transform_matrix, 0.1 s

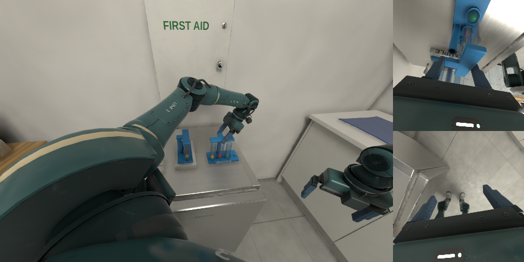R 512 -32 1005, 8 2 -100, 30 -95 1, 110. L 513 396 1001, -42 26 -87, -53 -85 0, 63. Base. Head 51 36. Camera 85 68 1411, 51 63 -58, 78 -63 0
right matrix: 0.950 0.304 0.079 0.512 0.303 -0.953 0.019 -0.032 0.081 0.006 -0.997 1.005; gripper: 0.110
left matrix: 0.740 -0.526 -0.419 0.513 -0.456 -0.850 0.262 0.396 -0.494 -0.003 -0.869 1.001; gripper: 0.063
base: 0.000 0.000 0.000
head: 0.890 0.620

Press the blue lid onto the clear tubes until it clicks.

right matrix: 0.950 0.303 0.079 0.512 0.303 -0.953 0.019 -0.032 0.081 0.006 -0.997 1.005
left matrix: 0.738 -0.527 -0.422 0.513 -0.456 -0.850 0.265 0.396 -0.498 -0.003 -0.867 0.993; gripper: 0.054
